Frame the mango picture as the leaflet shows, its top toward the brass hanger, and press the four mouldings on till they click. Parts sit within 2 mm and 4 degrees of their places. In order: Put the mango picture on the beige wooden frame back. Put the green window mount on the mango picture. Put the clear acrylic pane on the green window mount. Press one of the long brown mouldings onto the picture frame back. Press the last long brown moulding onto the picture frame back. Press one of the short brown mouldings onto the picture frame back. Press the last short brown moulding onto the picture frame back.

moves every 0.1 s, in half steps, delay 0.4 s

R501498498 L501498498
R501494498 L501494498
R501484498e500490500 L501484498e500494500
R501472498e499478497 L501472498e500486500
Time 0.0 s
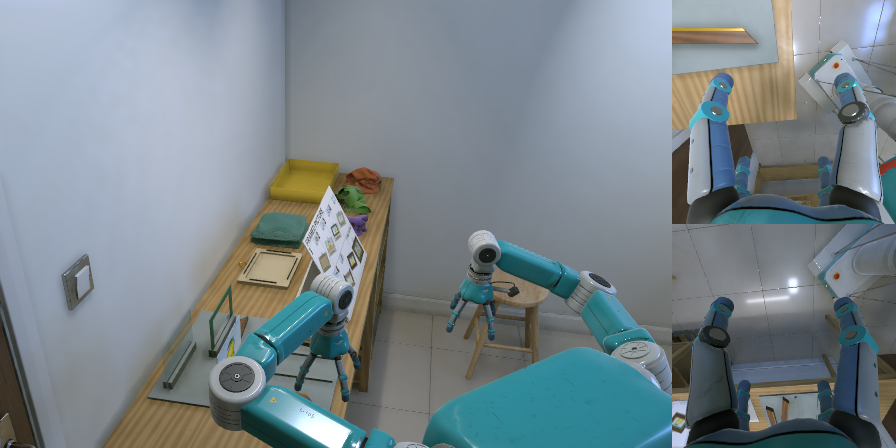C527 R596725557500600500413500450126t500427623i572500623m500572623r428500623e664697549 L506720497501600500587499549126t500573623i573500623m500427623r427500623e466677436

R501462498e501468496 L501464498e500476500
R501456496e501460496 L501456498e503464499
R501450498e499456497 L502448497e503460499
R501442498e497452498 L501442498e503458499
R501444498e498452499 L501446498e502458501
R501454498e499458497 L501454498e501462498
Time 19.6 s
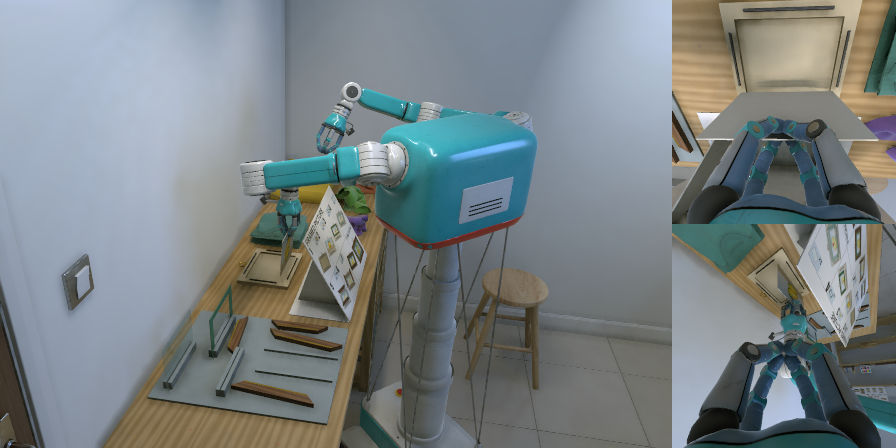C527 R497672724459581459509459409005t500491624i509500623m500509623r491500623e589646739 L471734686500600493444506583000t500506622i506500623m500493622r493500622e454658623

L502500501
L498502496505500496500
L490506490508500489500
L474504491504500478500
L464502498497500468500
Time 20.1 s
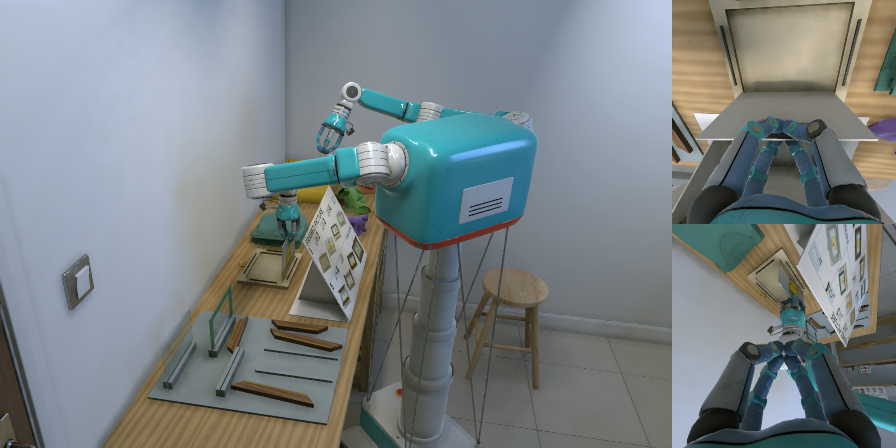C527 R497672724459581459509459409005t500491624i509500623m500509623r491500623e589646739 L471739686503600491445509583000t500506622i506500623m500493622r494500622e455661624

L462506504492500464500
L465508504492500467500t500478483i466500467m501532472r531500472
L480504500497500478500t500492495i486500491m500513492r513500492
L494500498t500501500i501500500m500499500r499500500
Lt500502500i502500500m500498500r498500500
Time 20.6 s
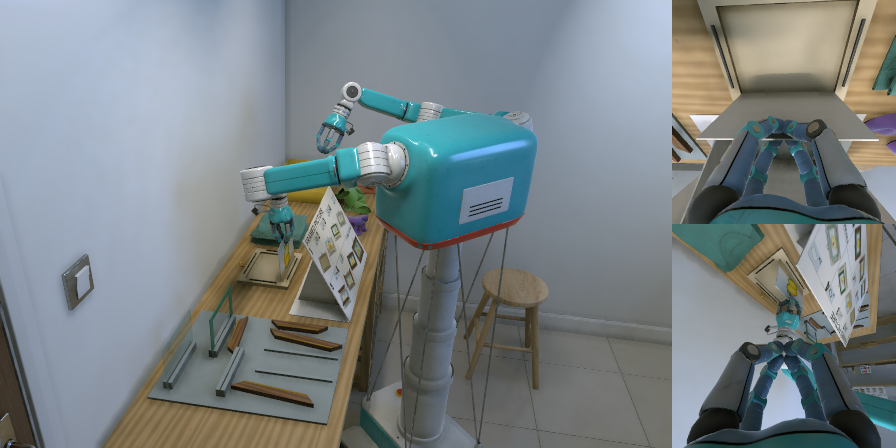C527 R497672724459581459509459409005t500491624i509500623m500509623r491500623e589646739 L466740686522597492448518583000t500506622i506500623m500493622r494500622e455663622

Lt500503500i503500500m500497500r497500500
Lt500503499i504500499m500496499r497500499
Lt500510500i511500500m500490500r491500500
Lt500512501i512500500m500489501r489500501
Lt500508501i508500501m500493501r492500501
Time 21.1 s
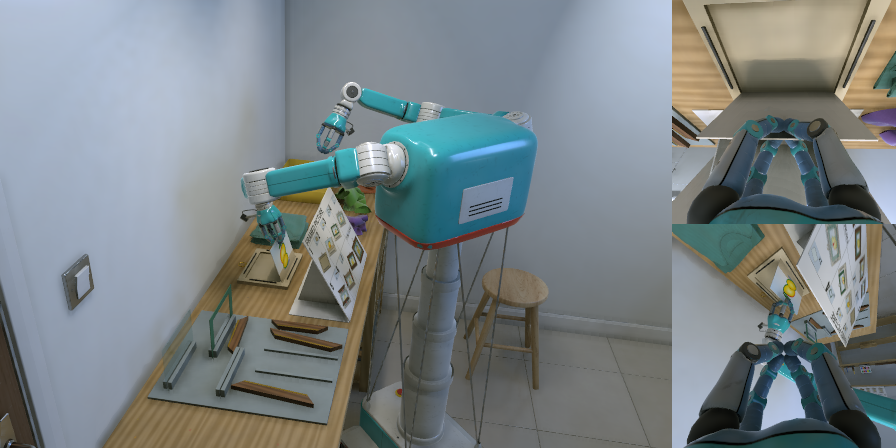C527 R497672724459581459509459409005t500491624i509500623m500509623r491500623e589646739 L462741686535593490451527583004t500508622i509500623m500491623r491500623e456665625

Lt500502501i503500501r497500501
Lt500504500i505500500m500495500r495500500
L500498497503496502500t500509500i509500500m500491500r490500500
L498500499506494502500t500504500i504500500m500496500r496500500
L490506500504496498500t500509500i510500500m500490500r490500500
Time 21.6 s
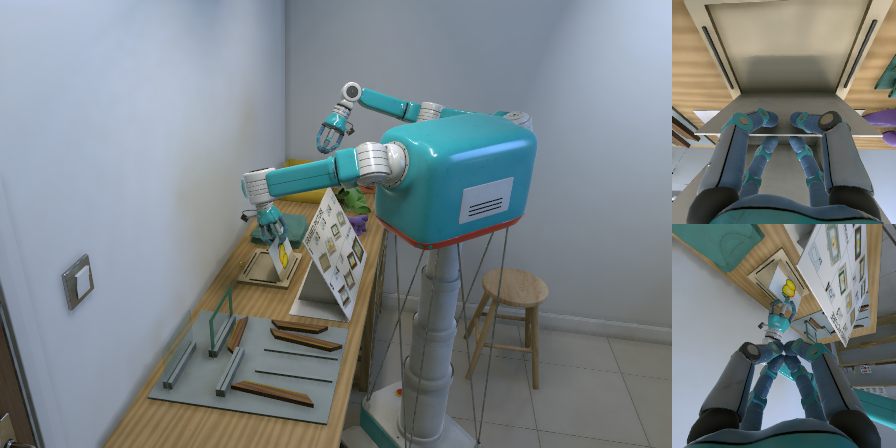C527 R497672724459581459509459409005t500491624i509500623m500509623r491500623e589646739 L462741686535593490451527583026t500520623i519500623m500481623r481500623e456665625

L483512502t500504500i504500500m500496500r496500500
L479518502t500512500i512500500m500488500r488500500
L476520502t500503500i504500500m500496500r496500500
L476524502500498497500t500509500i510500500m500490500r489500500
L476528502t500515500i515500500m500484500r484500500
